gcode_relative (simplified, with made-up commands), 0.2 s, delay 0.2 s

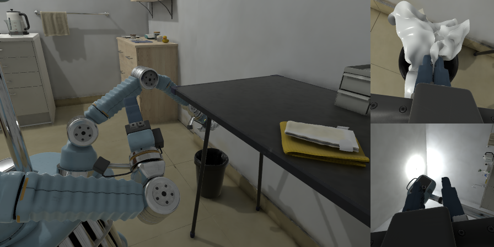R 449 -16 910, -57 61 55, -25 50 -83, 30. L 434 798 499, 35 53 -77, 84 -54 0, 6. Camera 741 -458 1104, -31 86 -41, 94 34 1

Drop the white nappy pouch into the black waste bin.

T2 G91 G1 X1.5 Y2.6 Z-40.3 A-1.1 B0.9 C0.0 S4.3
